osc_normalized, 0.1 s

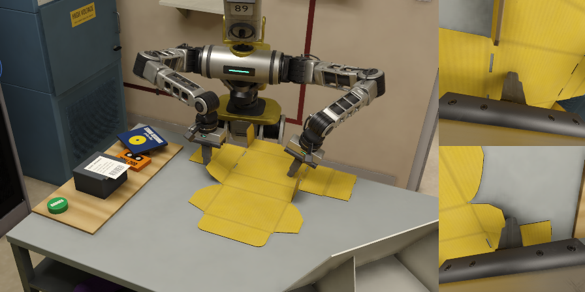R 490 -30 39, 0 0 -100, -20 -98 0, 0. L 458 240 15, -6 -34 -94, -20 -92 35, 0. Camera 1773 284 933, -83 -18 -54, -22 98 1

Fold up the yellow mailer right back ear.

[0.018, 0.069, 0.044, 0.077, -0.011, 0.000, 1.00, 0.000, 0.000, 0.000, 0.000, 0.000, 0.000, 1.00]
